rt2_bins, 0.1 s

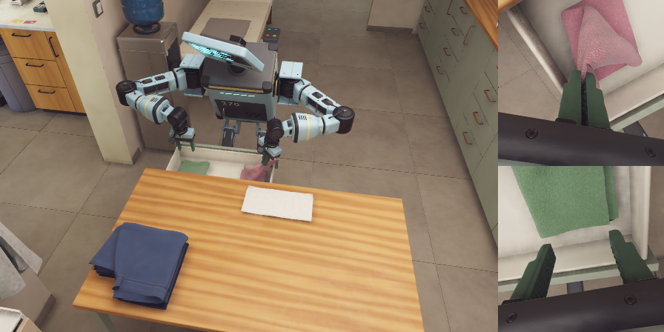R 371 -225 835, -10 5 -99, 0 -100 -5, 59. L 409 175 837, 1 -20 -98, -64 -75 14, 3. Base. Camera 1671 326 2033, -71 -13 -69, -17 98 0

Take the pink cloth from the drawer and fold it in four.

0 130 134 127 129 127 128 109 129 130 129 126 128 128 255 128 128 128
